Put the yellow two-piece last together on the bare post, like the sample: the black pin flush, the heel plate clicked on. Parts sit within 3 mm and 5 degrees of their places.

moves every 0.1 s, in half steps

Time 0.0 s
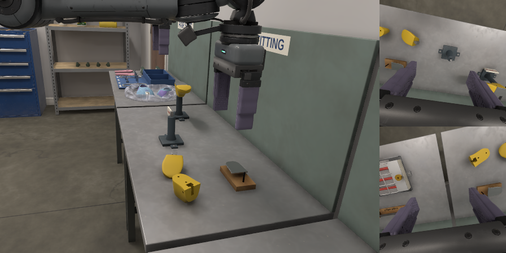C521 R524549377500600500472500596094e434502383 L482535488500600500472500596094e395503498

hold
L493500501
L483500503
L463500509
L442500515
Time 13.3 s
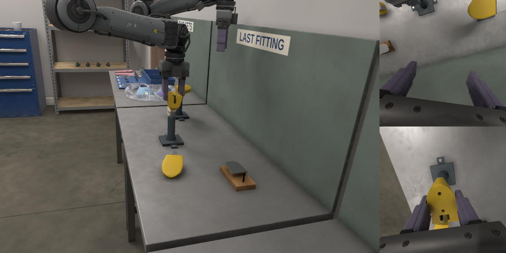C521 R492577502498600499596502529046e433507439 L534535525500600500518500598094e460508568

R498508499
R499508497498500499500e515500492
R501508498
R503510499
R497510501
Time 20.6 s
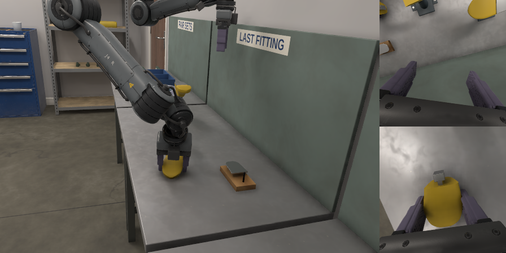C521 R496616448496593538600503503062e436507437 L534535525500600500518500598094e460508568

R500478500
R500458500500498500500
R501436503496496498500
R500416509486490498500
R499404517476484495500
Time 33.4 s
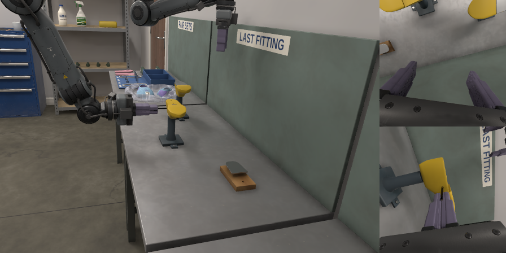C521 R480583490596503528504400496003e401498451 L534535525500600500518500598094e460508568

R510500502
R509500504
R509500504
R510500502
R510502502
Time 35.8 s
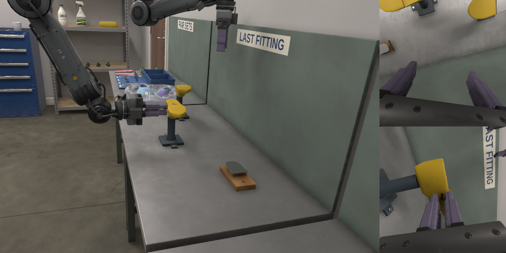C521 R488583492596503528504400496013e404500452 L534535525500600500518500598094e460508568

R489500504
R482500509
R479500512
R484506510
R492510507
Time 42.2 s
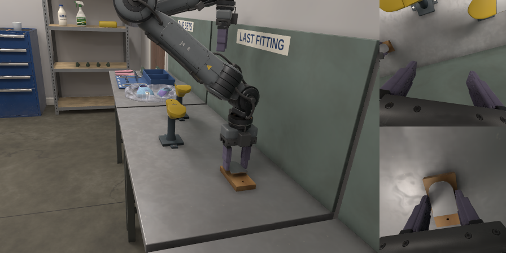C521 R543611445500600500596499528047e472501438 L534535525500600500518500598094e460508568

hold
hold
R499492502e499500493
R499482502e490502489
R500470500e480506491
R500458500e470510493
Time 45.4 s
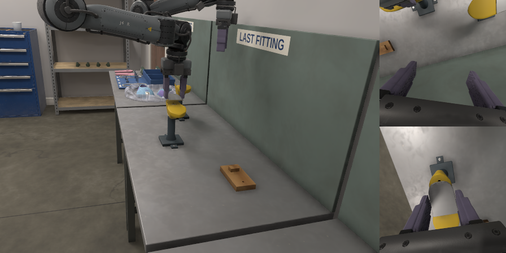C521 R493575500496600504596502527047e427506442 L534535525500600500518500598094e460508568

R497508505
R497506505
R497506505
R498508504
R499510502
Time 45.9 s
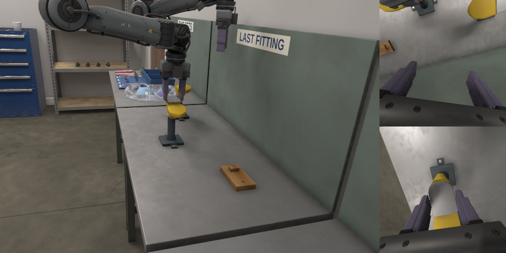C521 R493577501496600504596502528047e428506441 L534535525500600500518500598094e460508568

R499510502503502499500
R499508502502502496500e508502488
R496508498500500496500e513502482
R498508499e509500486
R500508500
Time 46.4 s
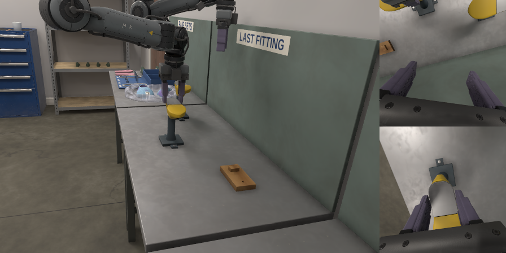C521 R492579501499600504596500527047e430507438 L534535525500600500518500598094e460508568

R500512500
R499516502
R499518502
hold
R499500502500500500500
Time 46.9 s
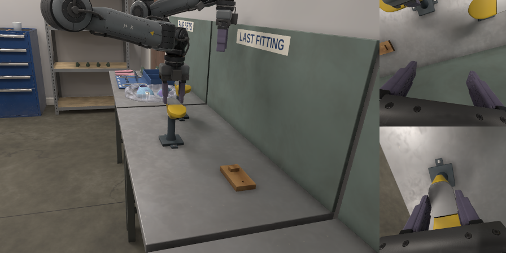C521 R493580502499600503596500527047e431507438 L534535525500600500518500598094e460508568

R498500499502500501500
R498500499
hold
hold
hold
R498500499500500500517
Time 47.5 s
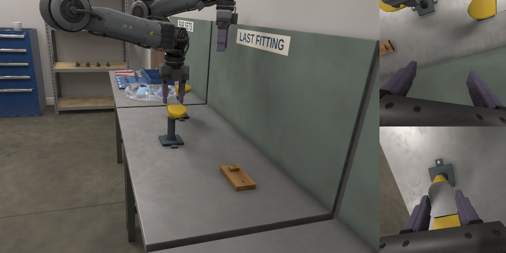C521 R493579502499600505596500527047e430507438 L534535525500600500518500598094e460508568

hold
hold
hold
hold
hold
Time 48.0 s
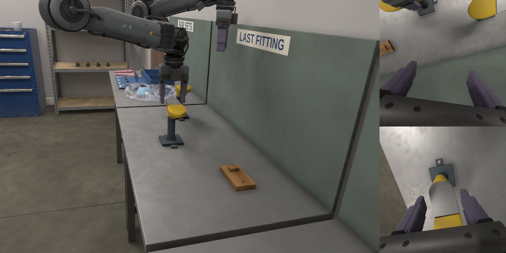C521 R492580501499600504596500527064e430507438 L534535525500600500518500598094e460508568

R500500500
R500492500
R499482497
R493468497
R485456495
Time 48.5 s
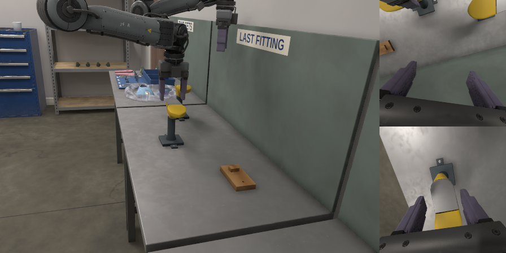C521 R492575501499600505596500527064e428506438 L534535525500600500518500598094e460508568

R459454489496498498500
R433458482495498497500
R419468479496498500500
R420476482496498500500
R432484485
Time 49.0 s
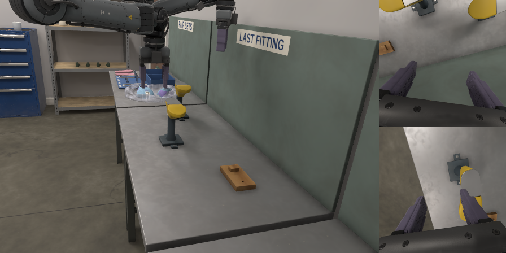C521 R474565497500600501596500528064e420502425 L534535525500600500518500598094e460508568

R447490486
R461494493
R477496498
R489498499
hold
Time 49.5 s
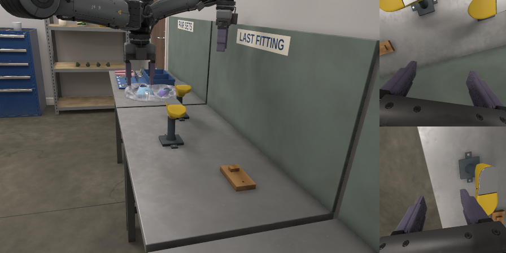C521 R465563495500600501596500528064e420499417 L534535525500600500518500598094e460508568

hold
hold
hold
hold
hold
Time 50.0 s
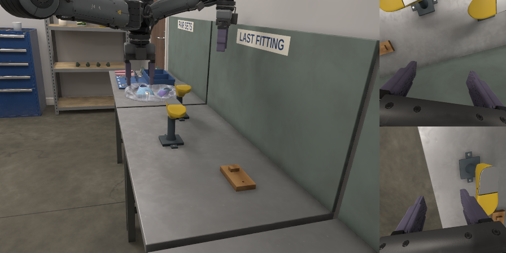C521 R465563495500600501596500528064e420499417 L534535525500600500518500598094e460508568

hold
hold
hold
hold
hold
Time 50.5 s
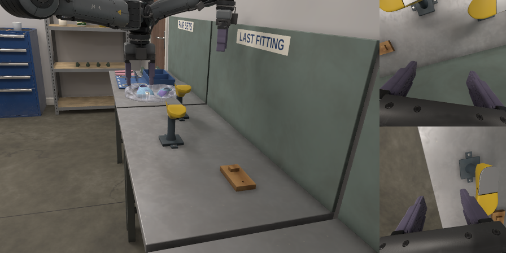C521 R465563495500600501596500528064e420499417 L534535525500600500518500598094e460508568

done
